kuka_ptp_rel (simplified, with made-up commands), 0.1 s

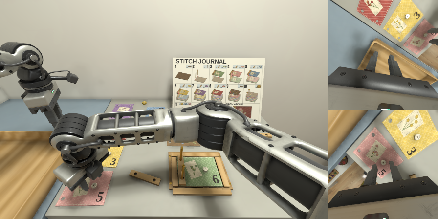R joints 77 -8 -88 82 -110 84 38, 378 157 48, 11 14 -98, 78 -62 0, 34. L joints 101 41 -101 73 -81 89 -49, 541 269 148, 0 0 -100, -99 -17 0, 30. Torso joints 343. Base. Head -10 36. Camera 127 -15 453, 80 -14 -58, -17 -99 0

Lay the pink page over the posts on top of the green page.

R: PTP_REL {A1 -0.63, A2 -0.32, A3 -0.54, A4 -0.85, A5 -0.50, A6 -0.70, A7 -0.31}
